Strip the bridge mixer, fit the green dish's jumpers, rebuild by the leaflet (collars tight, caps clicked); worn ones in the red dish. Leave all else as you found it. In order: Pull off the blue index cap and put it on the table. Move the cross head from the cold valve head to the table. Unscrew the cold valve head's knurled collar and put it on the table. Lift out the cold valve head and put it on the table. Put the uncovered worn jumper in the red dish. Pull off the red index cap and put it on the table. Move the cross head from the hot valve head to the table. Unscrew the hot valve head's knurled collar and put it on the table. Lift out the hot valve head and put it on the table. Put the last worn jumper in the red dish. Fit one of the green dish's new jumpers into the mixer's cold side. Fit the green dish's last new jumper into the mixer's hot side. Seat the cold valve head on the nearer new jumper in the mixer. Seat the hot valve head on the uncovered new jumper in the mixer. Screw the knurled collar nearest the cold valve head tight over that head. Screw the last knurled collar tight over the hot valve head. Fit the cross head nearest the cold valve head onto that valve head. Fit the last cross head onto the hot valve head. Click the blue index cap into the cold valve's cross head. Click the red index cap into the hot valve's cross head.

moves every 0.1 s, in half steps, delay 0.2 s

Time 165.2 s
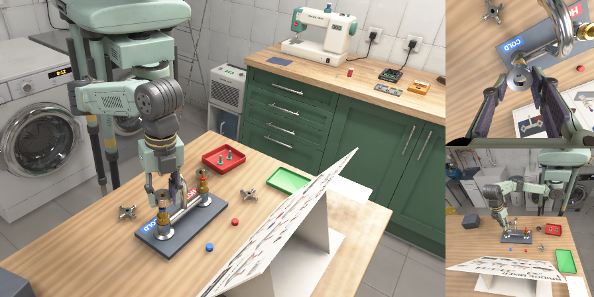C534 R474633398500600500590500544038e416603459

R500520500
R500512500
hold
hold
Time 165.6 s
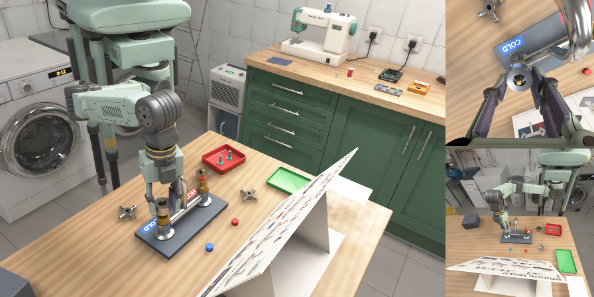C534 R474639398500600500590500544038e413606459

hold
R500500500
R500502500
R500504500
R500508500
R500510500
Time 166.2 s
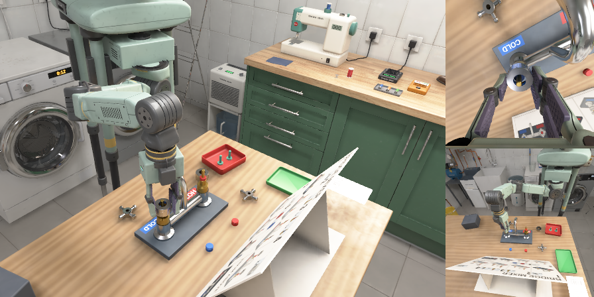C534 R474640398500600500590500544038e413606459

R500510500
R500510500
R500510498
R500510498
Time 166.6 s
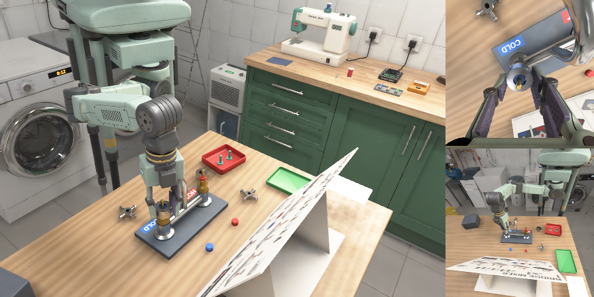C534 R474642398500600500590500544038e412607459

R500510500
R500508500
R500510500
R500512500
